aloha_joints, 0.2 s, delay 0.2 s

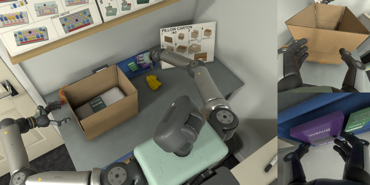R joints 83 27 -116 43 -25 -1 39, 860 -320 43, 67 2 -74, 15 98 16, 65, tips 0 -46 145, 23 49 147, 0 37 147, -23 35 146. L joints 81 66 -85 67 -63 64 114, 585 345 226, 13 -92 -37, -99 -15 1, 89, tips 0 54 145, 23 -53 147, 0 -53 146, -23 -53 147. Torso joints 743. Camera -99 259 1258, 49 -27 -83, -48 -88 1
[1.408, 1.145, -1.488, 1.176, -1.107, 1.120, 1.981, 0.71, 0.000, 0.054, 0.145, 0.023, -0.053, 0.147, 0.000, -0.053, 0.146, -0.023, -0.053, 0.147, 1.445, 0.463, -2.024, 0.758, -0.440, -0.021, 0.688, 0.52, 0.000, -0.046, 0.145, 0.023, 0.049, 0.147, 0.000, 0.037, 0.147, -0.023, 0.035, 0.146, 0.743]

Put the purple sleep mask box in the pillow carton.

[1.408, 1.145, -1.488, 1.176, -1.107, 1.120, 1.981, 0.71, 0.000, 0.054, 0.145, 0.023, -0.054, 0.146, 0.000, -0.053, 0.146, -0.023, -0.053, 0.147, 1.588, 0.568, -1.963, 1.087, -0.618, -0.192, 0.784, 0.40, 0.000, -0.039, 0.145, 0.023, 0.036, 0.147, 0.000, 0.035, 0.147, -0.023, 0.035, 0.146, 0.743]
